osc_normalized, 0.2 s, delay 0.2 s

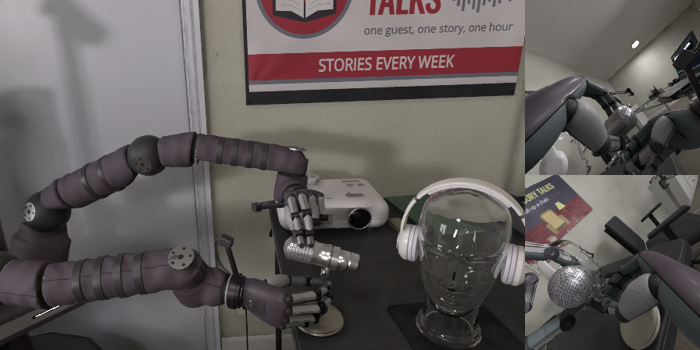R 812 399 796, 41 91 -9, 91 -41 0, 4, tips 15 32 139, 21 50 141, 5 51 140, -12 50 136, -27 48 121. L 777 387 870, 65 -56 -52, -34 39 -85, 37, tips 16 -12 140, 23 -64 140, 7 -64 141, -9 -37 58, -23 -36 52. Camera 1160 -157 1237, -63 71 -32, 75 66 -2

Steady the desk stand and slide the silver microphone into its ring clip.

[0.000, 0.000, 0.000, 0.000, 0.000, 0.000, 1.00, 0.000, 0.000, 0.000, 0.000, 0.000, 0.000, 0.000, 0.000, 0.000, 0.000, 0.000, 0.000, 0.000, 0.000, 0.000, 0.000, 0.000, 0.000, 0.000, 0.000, 0.000, 0.57, 0.012, 0.129, 0.019, 0.007, -0.056, 0.018, 0.002, -0.057, 0.021, 0.000, 0.000, 0.000, 0.000, 0.000, 0.000]
